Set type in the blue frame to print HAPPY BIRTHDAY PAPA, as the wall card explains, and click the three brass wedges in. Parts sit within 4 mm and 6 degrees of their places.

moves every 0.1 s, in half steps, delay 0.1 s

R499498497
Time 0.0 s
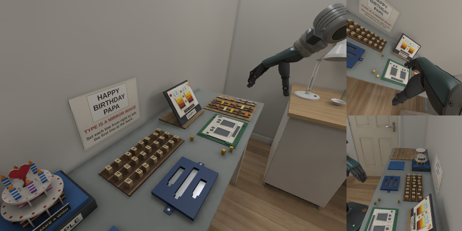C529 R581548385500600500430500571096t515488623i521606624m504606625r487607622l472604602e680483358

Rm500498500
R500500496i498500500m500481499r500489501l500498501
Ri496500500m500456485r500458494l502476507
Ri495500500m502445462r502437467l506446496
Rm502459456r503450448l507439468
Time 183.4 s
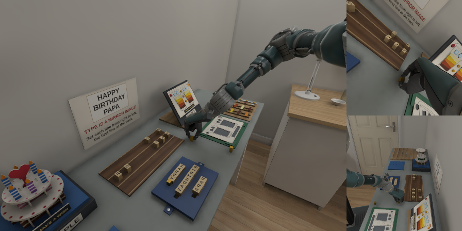C529 R524613404499600499414500551001t515534624i517557625m506543571r490540563l479539557e608517417

R501466498m500500497r500500497
R501452498m500500497l500500498
R498450490m500500497r500500497l500500498
R495460475
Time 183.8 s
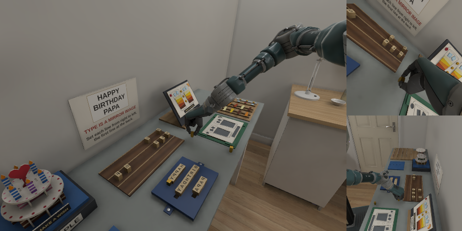C529 R523604404499600500414500551002t515534624i516557625m506544568r490540560l479540554e612514417

R488472453498502499500m500500497r500501497l500501498
R483482431
R476486410500502500500m500500497l500501498e446518504
R473490390500502500500m500501498r499501499e420528499
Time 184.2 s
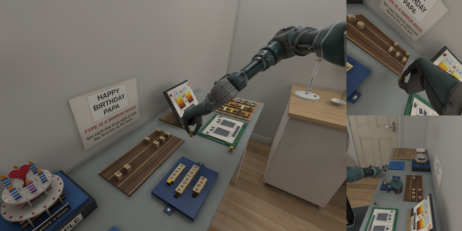C529 R520600390500600499415500552002t515534624i516557625m507544565r490541557l479541552e605516417

R469492381500504500500e403534496
R469496376500504500500
R469498376m500501499r500501499l500501500
R470500377500502500500e382548463
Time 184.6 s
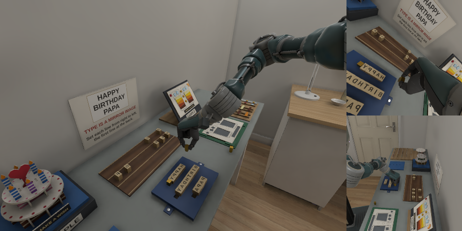C529 R513599365499600498416500554002t515534624i516557625m507545563r490542557l478541551e583526414

R471504380500504500500
R470506386
R476508398500502500500e407542439
R480510416500502500500
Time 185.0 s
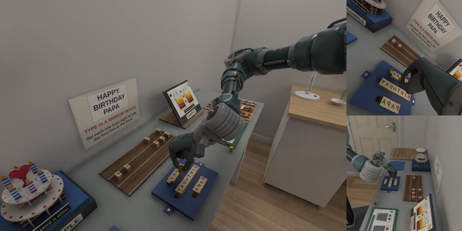C529 R506601341500600498417501556002t515534624i516557625m507546563r490542556l478542551e559536403

R485516436
R491522455500502500500
R496524473
R499524488
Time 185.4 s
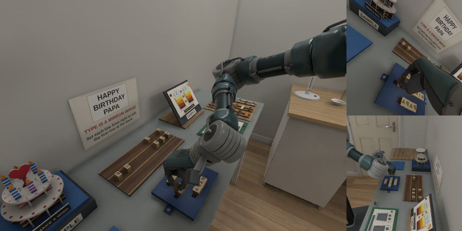C529 R504605331500600498418501557002t515534624i516557625m507546563r490542556l478542551e551542394

R499522497
R501516498
R501508498
hold
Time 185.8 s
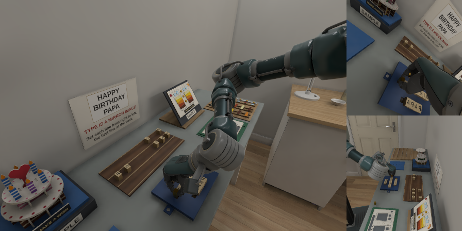C529 R504608331500600498418501557002t515534624i516557625m507546563r490542556l478542551e552544394

hold
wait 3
R503502499504500502500
R504506500505500503500
R504510500
